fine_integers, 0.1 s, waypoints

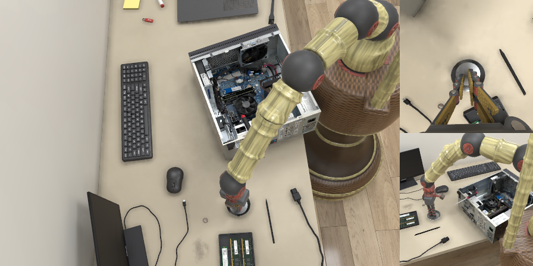R 398 569 24, -1 -1 -100, -97 24 0, 10. Camera 274 943 1541, 19 -38 -90, -97 -21 -12
39771,56887,2436,19341,-24623,55,1012

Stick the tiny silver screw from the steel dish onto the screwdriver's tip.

39778,56935,2230,19346,-24630,50,1010
